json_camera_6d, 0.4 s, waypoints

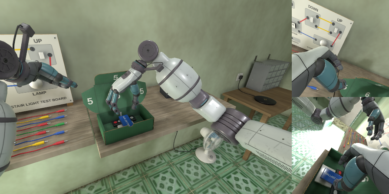R -88 47 616, -1 88 47, -90 19 -39, 54, tips 22 21 153, 30 95 155, 5 95 154. L -293 -54 537, 54 31 78, 76 21 -61, 34, tips 21 -31 153, 30 -85 155, 6 -85 154. Base. Camera 1250, 2 -89 -46
{"right": {"position": [-0.088, 0.047, 0.616], "rotation": [0.432, 0.427, -0.794, -0.902, 0.191, -0.388], "gripper": 0.054, "thumb": [0.022, 0.021, 0.153], "index": [0.030, 0.095, 0.155], "middle": [0.005, 0.095, 0.154]}, "left": {"position": [-0.293, -0.054, 0.537], "rotation": [0.356, -0.927, 0.120, 0.763, 0.214, -0.610], "gripper": 0.034, "thumb": [0.021, -0.031, 0.153], "index": [0.030, -0.085, 0.155], "middle": [0.006, -0.085, 0.154]}, "base": [0.000, 0.000, 0.000]}

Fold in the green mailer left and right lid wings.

{"right": {"position": [-0.050, -0.033, 0.596], "rotation": [0.026, 0.279, -0.960, -0.989, -0.131, -0.065], "gripper": 0.049, "thumb": [0.022, 0.023, 0.153], "index": [0.030, 0.092, 0.155], "middle": [0.005, 0.092, 0.154]}, "left": {"position": [-0.297, -0.044, 0.555], "rotation": [0.344, -0.926, 0.155, 0.750, 0.171, -0.639], "gripper": 0.034, "thumb": [0.021, -0.031, 0.153], "index": [0.030, -0.086, 0.155], "middle": [0.006, -0.085, 0.155]}, "base": [0.000, 0.000, 0.000]}
